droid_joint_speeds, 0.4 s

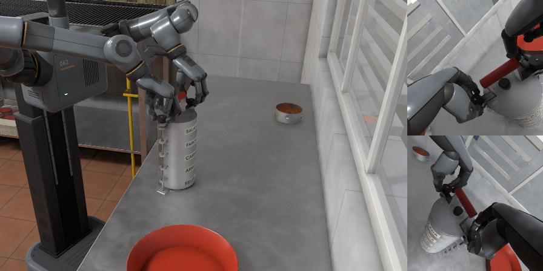R joints 130 75 -116 118 101 -42 36, 581 -113 266, 0 0 -100, 87 49 0, 23, tips 14 26 123, 25 64 124, 6 66 125, -14 43 56. L joints 103 56 -76 94 -102 80 -115, 581 34 265, 0 0 -100, -100 -6 0, 22, tips 16 -28 123, 25 -67 125, 6 -66 125, -14 -43 57. Torso joints 671. Base. Camera 1217 -935 764, -45 75 -47, 85 53 3

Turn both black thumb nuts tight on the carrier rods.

[-0.21, 0.02, 0.25, -0.19, 0.56, -0.02, -1.01, 0.65, 0.003, -0.015, 0.001, 0.003, 0.022, 0.001, 0.000, 0.015, 0.001, 0.000, -0.002, 0.012, 0.22, -0.47, -0.18, -0.43, -0.05, 0.82, 1.28, 0.64, 0.000, 0.019, 0.001, 0.003, -0.017, 0.001, 0.000, -0.018, 0.001, 0.000, 0.003, 0.013, 0.000, 0.000, 0.000, 0.000]
